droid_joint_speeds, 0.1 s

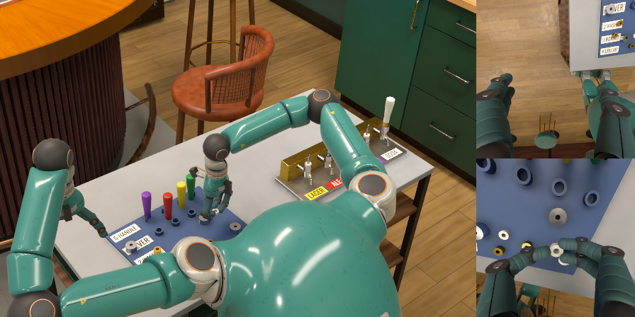R joints 116 44 -89 106 -85 76 -35, 442 -23 65, 1 0 -100, 52 -86 1, 10, tips 0 -15 129, 12 12 131, -12 13 130. L joints 133 124 -75 123 -58 115 -56, 276 421 307, 0 -1 -100, 0 -100 1, 126, tips 0 75 145, 12 -74 147, -12 -74 147. Torso joints 415. Base. Camera -745 634 1335, 67 -41 -62, -50 -87 4

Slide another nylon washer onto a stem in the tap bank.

[-0.01, 0.64, 0.06, 0.31, 0.07, 0.12, -0.34, 1.00, 0.000, 0.000, 0.000, 0.000, 0.000, 0.000, 0.000, 0.000, 0.000, 0.00, 0.01, -0.01, 0.00, -0.01, 0.00, -0.02, 0.00, 0.000, 0.000, 0.000, 0.000, 0.000, 0.000, 0.000, 0.000, 0.000, 0.000, 0.000, 0.000, 0.00]
